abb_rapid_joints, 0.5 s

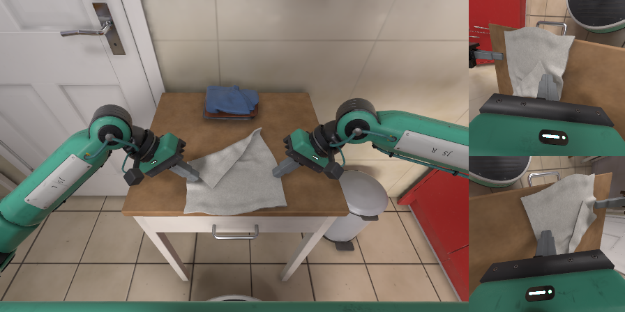R joints 71 55 -79 124 -86 58 64, 465 -109 835, 0 60 -80, 2 80 60, 0. L joints 36 41 -36 125 -98 84 61, 455 101 835, -1 -64 -77, 1 77 -64, 0. Torso joints 510. Base. Head 0 50. Camera 131 0 1296, 64 0 -77, 0 -100 0
T_ROB_R: MoveAbsJ [71.5,55.2,-79.4,124.0,-86.0,58.4,64.4], vmax, fine, tool0;
T_ROB_R: g_MoveTo 0.0;
T_ROB_L: MoveAbsJ [35.7,41.4,-36.5,125.3,-97.6,83.5,61.3], vmax, fine, tool0;
T_ROB_L: g_MoveTo 0.0;
Set_torso [509.8];
Set_base [0.0,0.0,0.0];
Set_head [0.1,49.9];

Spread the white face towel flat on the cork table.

T_ROB_R: MoveAbsJ [69.9,55.9,-79.5,124.4,-86.4,56.3,62.5], vmax, fine, tool0;
T_ROB_R: g_MoveTo 3.1;
T_ROB_L: MoveAbsJ [35.1,41.5,-36.7,125.1,-98.1,83.0,60.7], vmax, fine, tool0;
T_ROB_L: g_MoveTo 4.6;
Set_base [0.0,-0.1,0.0];
